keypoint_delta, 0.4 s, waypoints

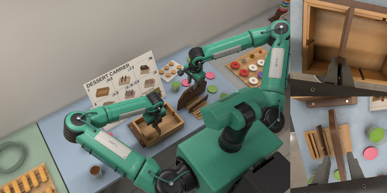R 221 1110 902, 1 100 0, -63 0 78, 34. L 13 1190 700, 1 100 0, 84 -1 54, 5. Base. Camera 1280, -2 80 60, 100 3 0

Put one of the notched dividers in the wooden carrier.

R511555508498500498498499498 L501527500495501498503501504 B500500500
